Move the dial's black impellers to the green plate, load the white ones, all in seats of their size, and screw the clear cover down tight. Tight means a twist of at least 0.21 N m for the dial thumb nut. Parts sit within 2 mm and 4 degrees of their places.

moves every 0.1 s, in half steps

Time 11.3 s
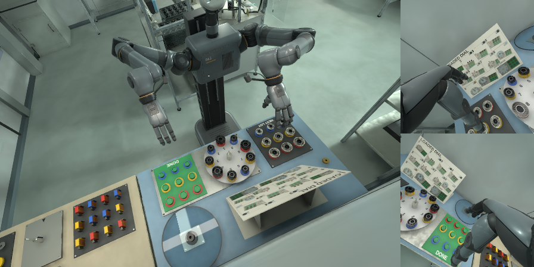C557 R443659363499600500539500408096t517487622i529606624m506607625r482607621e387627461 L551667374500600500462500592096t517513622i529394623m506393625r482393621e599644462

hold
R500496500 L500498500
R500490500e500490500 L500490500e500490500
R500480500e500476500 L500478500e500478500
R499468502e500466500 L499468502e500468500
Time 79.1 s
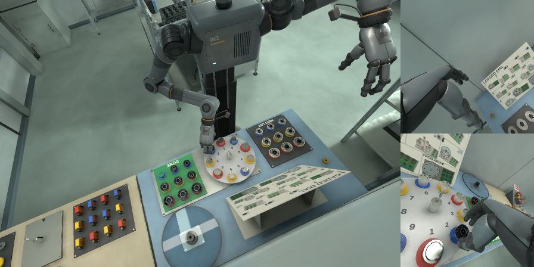C557 R483720371499600499475499403039t517519624i526575624m506574625r487540566e414670445 L598612361500600500475500597092t517508623i528400625m506399625r487460567e634588460

R500522502t500505500i500496500m500495500 Lt500490501i499511500m500512500
R500510500t500504500i500496500m500495500 Lt500489500i499511500m500512500
R500504500t500504500i500496500m500495500 Lt500491500i500505500m500505500
Rt500499500i500496500m500500499 L500502500t500497500i500505500m500505500
Rt500503499i500499500m500498499 L500514502t500497500m500503500
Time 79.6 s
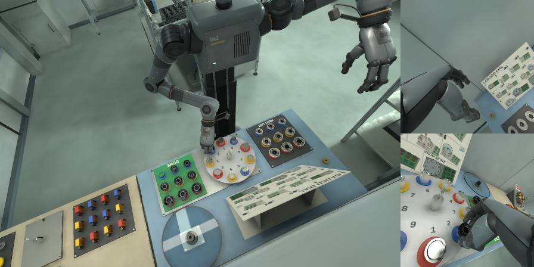C557 R483723371499600499476499403034t516520624i526570625m506570625r487540566e414670445 L598612361500600500475500597066t517495624i527412625m506412625r487460567e634588460

Rt501508499i500498500m500496499r500500499 L500532506t500498500i500502500m500502500r500500499
Rt501514497i500497499m500494499r500500497 L500554510t500500499i500501500m500501500r500500499
R500498500t501511498m500495499 L502574514t499500500i500502500m500501500
R500488500i500496499m500494498r500500497 L502590518500504500500t500494500i500504500m500505500r500500499
R496474498i500495499r500500497 L500600518500506500500t500499500i500501500m500501500r500500501
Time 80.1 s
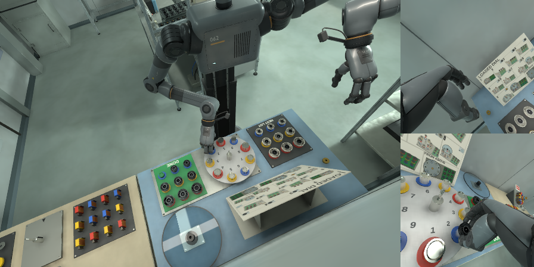C557 R483721371499600499476499403031t517523623i526571624m506570625r487540563e414670445 L598631364500600500477500597059t517491624i527416625m506416625r487460566e633587467

R478464488t501510498 L500606518500506500500i500499500r500500501
R456460479r500500497e466472497 L500604520500508500500m500498500
R429470469t501511498e450458499 L498604520500508500500t500501500
R411484462m500493498r500501497e446450507 L498604518500508500500
R405496458t501512498i500494499e450446509 L498604518500510500500
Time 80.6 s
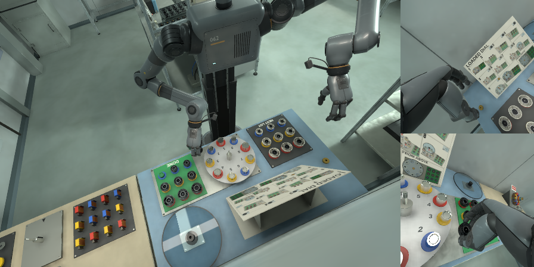C557 R466713363499600500476500403031t517523624i526571624m506570625r487541559e404662446 L598661369500600500484500599062t517493624i527415625m506414625r487460567e633588470

R405502456t501513497m500492498r500501498e456446509 L500604518500510500500
R405506458t501514497r500501498e464450507 L502604518500510500500
R405512460r500501499e470456507 L502604518500510500500
R407516460500502500500r500501499e474462502 L502604518500508500500
R407518460e480466498 L500604518498508500500
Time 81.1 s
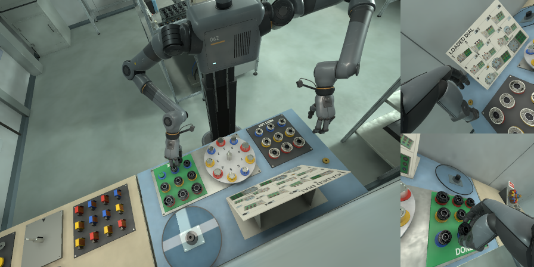C557 R441716351500600500476500403031t517523624i526570624m506570625r486543556e394648447 L598690374500600500494500600062t517493624i527414625m506414625r487460567e636597466

R407522460e484472494 L500604518498508500500
R409526460e488480490 L500604516500508500500
R417532463e494492488 L500604516500506500500
R427536469e498500486 L502602516500504500500
R450542479e504512488 L502592514500504498500
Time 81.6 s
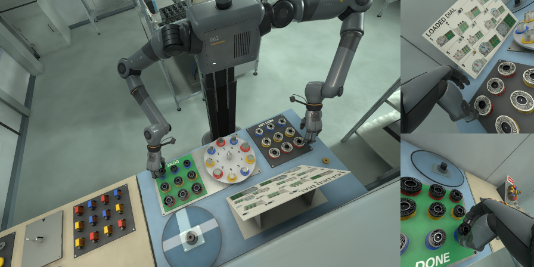C557 R418725341500600500475500403031t517523624i526570624m506570625r486543556e391644444 L599718378499600500500500600062t517493624i527414625m506414625r487460567e638613461

R472544488e510520494 L500580512
R488536496e512522498 L500558506
R498524502e510516500 L500536504
R502512502e506510502 L502516502
Re502504500 L500504500
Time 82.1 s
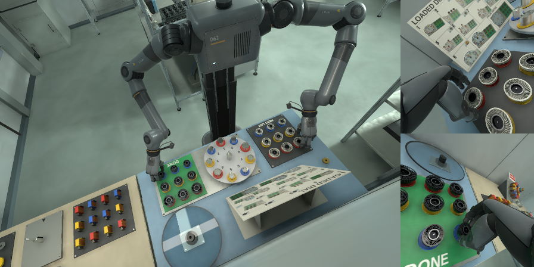C557 R416732340499600500475500403031t517523624i526570624m506570625r486543556e394648443 L599730380500600500500500600062t517493624i527414625m506414625r487460567e637623460

L500500500500500500500
hold
Rt500510498i500496499m500494498 L500502498t500497500i500503500m500503500
R500502498500502500500t500503500i500499500m500498500 L498516496t500495500i500505500m500505500
R498502498500504500500t500499500i500501500m500501500 L498526496m500505500
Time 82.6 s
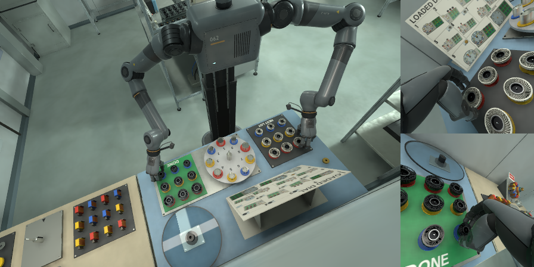C557 R416732340499600500474500403032t517521624i526570624m506570625r486543556e394648443 L598732379500600500500500600055t517489624i527418625m506418625r487460567e636625459

Rt500499500i500502500m500502500 L496522498500500502500t500496500i500505500m500505500
Rt500499500i500502500m500502500 Lt500496500i500505500m500505500
Rt500499500i500503500m500503500 L498502500t500496500i500505500m500505500
R500500500t500495500i501506500m500507500r500499502 L500500500t500499500i500501500m500501500
R500496500500498500500i500505500r500499505 Lt500494499i500502499m500502499r500500499
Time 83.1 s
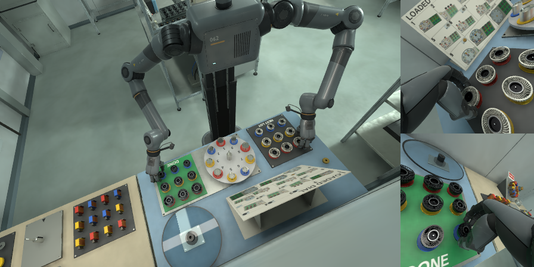C557 R416732340499600500474500404042t516517624i526576625m506576625r487542557e394649443 L598734379499600500500500600049t517487624i526422625m506421625r487460567e636627459

R502492500t500497500m500504500r500497506 Lt501488499i500504500m500505499r500500497
R502480500500498500500r500498506 Lt501487498i500506499m500506498
R500468496r500499505 L500498500t501486498i499508499m500508498r500500497
R506452480r500500504 L500486500r500500497
R513444460 L496474500r500500497
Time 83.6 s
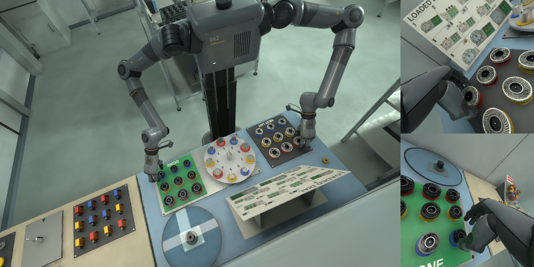C557 R417723337499600500475500403046t516516624i526577624m506578625r487540566e392645442 L598732379499600500500500600047t517486623i526422624m506422624r487460562e636626459

R525444432500498500500e491484440 L474462500m500507499r500500497
R532454411500496500500e501498420 L448454501500498500500
R534462399500496500500e512510414 L424458501r500499497
R534466399500496498500 L406464504500496500500
R536470399 L398470504500496500500e490540476
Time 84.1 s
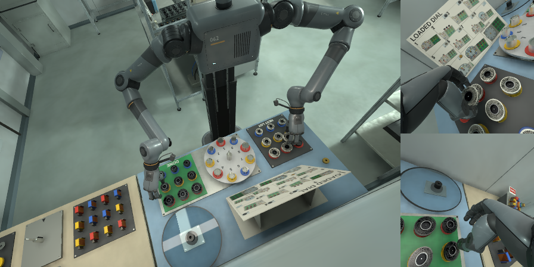C557 R425712312500600500478500402046t516516624i526577624m506578625r487540566e393645421 L579721380499600500498500600047t517486623i526422624m506422625r487459558e636626459

R536472399500496500500 L396476506500496500500r500499498e485550468
R536474399 L396480504500494500500
R536476403498496500500 L400484504500494500500
R529484423 L420488503500496500500e473546452
R521488448500498500500 L440492503500496500500e485496418
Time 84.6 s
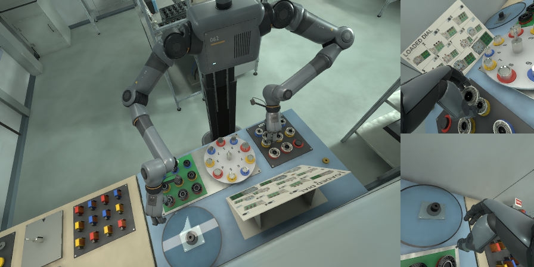C557 R434706288500600501481501402046t516516624i526577624m506578625r487540566e405649399 L554717381499600500493500600047t517486623i526422624m506422625r487458556e630641449

R515490458 L452494503e486466398
R515492458 L458494501500498500500e478472410
R517492452 L448494503502496500500e469494425
R523488440498498500500 L422492503502496500500e447520419
R523488438 L402492504500494500500e428534413
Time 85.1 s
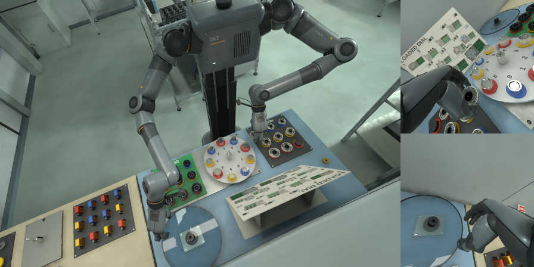C557 R440703274500600500482500402046t516516624i526577624m506578625r487540566e415649387 L537715382499600500490500599047t517486623i526422624m506422625r487458556e622638424

R517492452 L394494504500494500500e410530408
R510494472 L392494504502494500500e398514406
R502498490 L392498506502494500500e386500408
L394500508500496500500e381488418
L402504508e381478432
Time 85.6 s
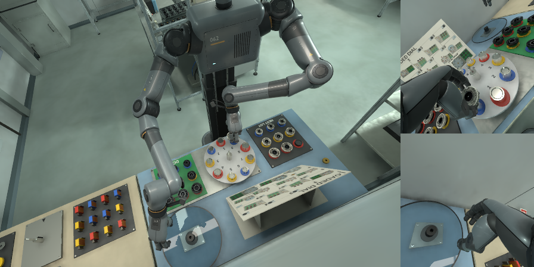C557 R441702268500600500482500402046t516516624i526577624m506578625r487540566e422648381 L508715384499600500484500599047t517486623i526422624m506422625r487458556e594641400

L414510506500498500500e391480452
R502500500 L434520503e413488472
L458524503e440494485
L480522500
L496516500
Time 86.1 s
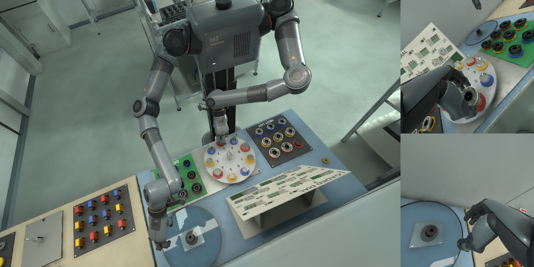C557 R441702268500600500482500402046t516516624i526577624m506578625r487540566e422648381 L495721384499600500483500599047t517486623i526422624m506422625r487458556e573639392

L502508500
hold
hold
hold
L500506500
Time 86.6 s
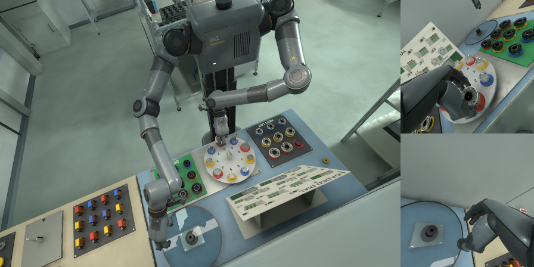C557 R441702268500600500482500402046t516516624i526577624m506578625r487540566e422648381 L495721384499600500484500599047t517486623i526422624m506422625r487458556e573639392

L502512500
L502512500
L500508500
hold
hold
Lt501490499i500505500m500505499r500499500
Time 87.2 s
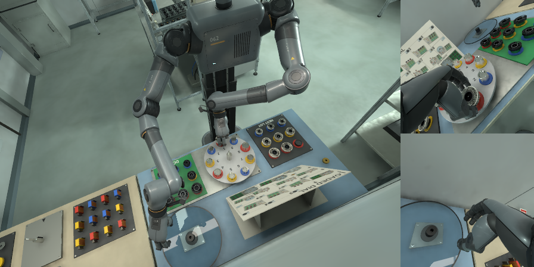C557 R441702269500600500482500402046t516516624i526577624m506578625r487540566e422648381 L495723384499600500484500599047t517486623i526423624m506422625r487458556e573640393

R498500498 L500500500500502500500t500497500i500502500m500502500r500499500
Lt500501500i500499500m500499500r500501500
Lt500501500i500499500m500499500r500501500
Lt500501500i500498500m500498500
Lt500502500i500497500m500497500
L502498500t500505500i501494500m500494500r500500502
L500494500500498500500t500505500m500494500r500501505
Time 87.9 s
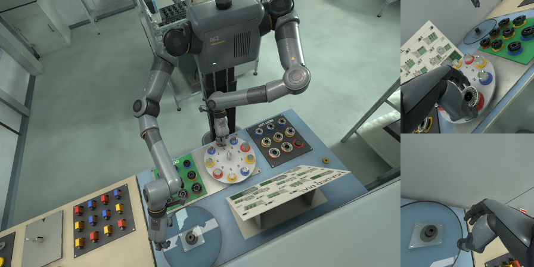C557 R441702268500600500482500402046t516516624i526577624m506578625r487540566e422648381 L496723384499600500485500599055t516490623i527418625m506418625r487458557e573640393

L500482500t500503500i500496500r500502506
L504470500500498500500r500502506
L524460498500496500500r500500505
L550456493500494500500e534446485
L578468491500488500500r500500502
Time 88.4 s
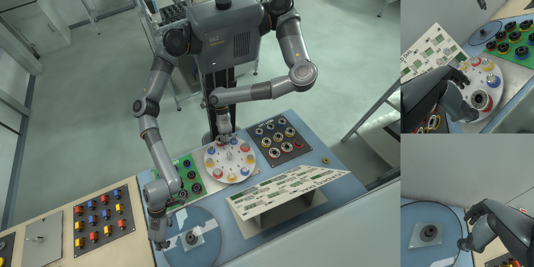C557 R441702268500600500482500402046t516516624i526577624m506578625r487540566e422648381 L501715383499600500481500598062t516493623i527414625m506414625r487460565e578633390

L598484486500482498500
L606498486500478498500r500500501
L608504486500476500500
L608508486500474500500
L606512486502472500500
